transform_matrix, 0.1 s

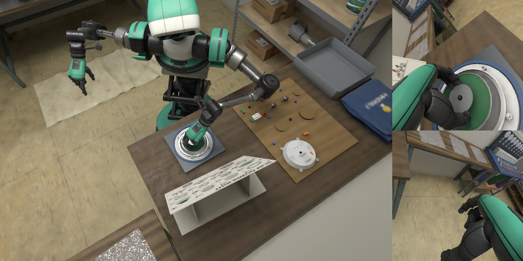R 398 -382 1013, 0 0 -100, 100 1 0, 55, tips 15 -1 125, 15 94 125, 6 43 74, -10 40 66, -22 39 60. L 527 144 852, 0 -1 -100, -73 69 -1, 49, tips 16 -14 124, 24 -79 126, 7 -79 125, -10 -43 56, -22 -42 51. Base. Camera 1045 279 1870, -49 -11 -87, -17 98 -3
right matrix: -0.007 1.000 0.002 0.398 1.000 0.007 0.000 -0.382 0.000 0.002 -1.000 1.013; gripper: 0.055; thumb: 0.015 -0.001 0.125; index: 0.015 0.094 0.125; middle: 0.006 0.043 0.074; ring: -0.010 0.040 0.066; little: -0.022 0.039 0.060
left matrix: -0.687 -0.727 0.003 0.527 -0.727 0.687 -0.015 0.144 0.009 -0.013 -1.000 0.852; gripper: 0.049; thumb: 0.016 -0.014 0.124; index: 0.024 -0.079 0.126; middle: 0.007 -0.079 0.125; ring: -0.010 -0.043 0.056; little: -0.022 -0.042 0.051
base: 0.000 0.000 0.000

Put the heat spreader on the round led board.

right gripper: 0.054; index: 0.015 0.094 0.126; middle: 0.006 0.043 0.075; ring: -0.010 0.040 0.067; little: -0.021 0.039 0.060
left matrix: -0.687 -0.727 0.005 0.527 -0.727 0.687 -0.016 0.144 0.009 -0.014 -1.000 0.851; gripper: 0.050; thumb: 0.016 -0.013 0.124; index: 0.024 -0.080 0.126; middle: 0.007 -0.080 0.125; little: -0.021 -0.041 0.052
